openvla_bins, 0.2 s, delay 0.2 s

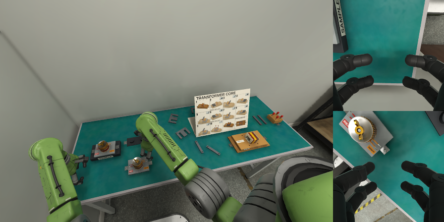R -82 223 704, -1 70 72, 46 -63 62, 40, tips 18 -28 146, 18 28 147, -18 28 146, -18 -28 147. L -431 313 643, 0 69 72, 22 70 -68, 44, tips 19 30 131, 18 -30 131, -18 -30 131, -18 30 131. Base. Head -12 46. Camera 809, 0 -69 -72

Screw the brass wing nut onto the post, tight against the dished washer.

139 127 129 128 128 128 80 128 128 128 128 128 128 128 128 128 128 128 128 128 128 128 128 128 128 89 128 128 128 128 128 128 128 128 128 128 128 128 128 128 128 128 128
